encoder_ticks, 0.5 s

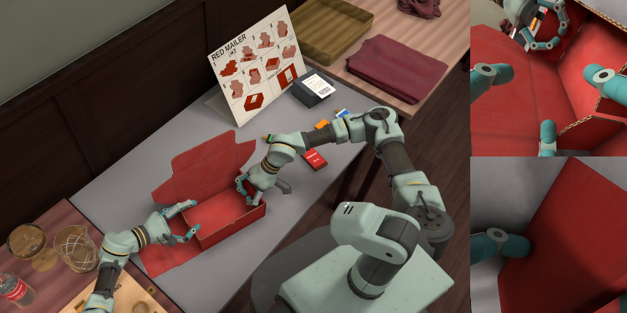R joints 79 36 -100 103 -111 58 140, 492 -60 29, 8 46 -88, -2 89 46, 22, tips 0 -27 132, 11 10 128, -11 10 129. L joints 54 54 -72 88 -45 58 128, 500 141 108, 8 -96 -25, -85 6 -52, 74, tips 0 45 147, 39 -23 147, -39 -22 146. Torso joints 330. Base. Camera -65 337 1185, 50 -32 -81, -54 -84 0
2948,2461,916,3219,782,2705,3645,22,0,-27,132,11,10,128,-11,10,129,2660,2659,1227,3053,1537,2713,3499,74,0,45,147,39,-23,147,-39,-22,146,330,0,0,2048

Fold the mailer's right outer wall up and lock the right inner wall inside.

2830,2574,1039,3241,990,2527,3462,86,0,-43,146,54,29,147,-39,23,147,2653,2653,1221,3041,1537,2720,3500,83,0,47,147,40,-23,147,-55,-12,146,331,0,0,2048
